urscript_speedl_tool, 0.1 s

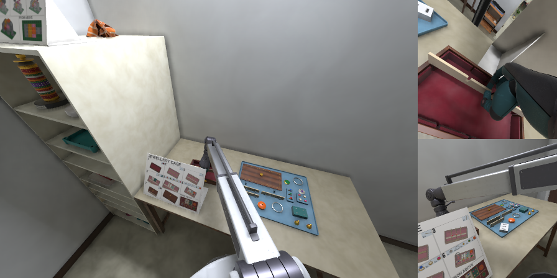R -10 868 692, 4 100 8, -36 8 -93, 0, tips 17 40 103, 20 53 102, 7 32 70, -8 29 64, -17 31 56. Base. Camera 934, 0 63 78, 100 0 0

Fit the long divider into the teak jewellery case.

speedl(in_tool([-0.012, -0.008, 0.005, 0.00, 0.00, 0.00]), a=5)
rq_move(255)
set_thumb([0.000, 0.000, 0.000])
set_index([0.000, 0.000, 0.000])
set_middle([0.000, 0.000, 0.000])
set_ring([0.000, 0.000, 0.000])
set_little([0.000, 0.000, 0.000])
set_base([0.000, 0.000, 0.00])
